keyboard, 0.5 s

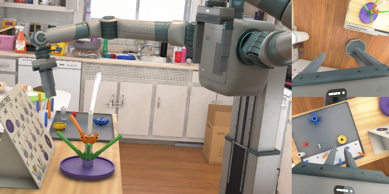R -394 471 1994, 26 96 -11, -36 -1 -93, 32. L 202 175 1314, 0 100 0, -42 0 91, 128. Camera 1519, 2 22 98, 100 -9 0

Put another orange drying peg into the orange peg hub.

R> a24 f25 w69 L> a1 w1
